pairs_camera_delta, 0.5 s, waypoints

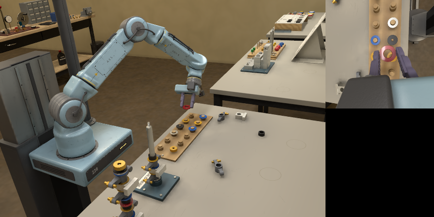R 121 -15 1307, -16 96 -24, -94 -7 34, 33. Base. Camera 666, -9 -90 -43

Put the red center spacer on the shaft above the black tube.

position x=-69 y=+7 z=-190 rotation rx=-0.1 ry=+0.1 rz=+0.2 grip=-8 | base forward=+0 left=+0 turn_left=+0.0
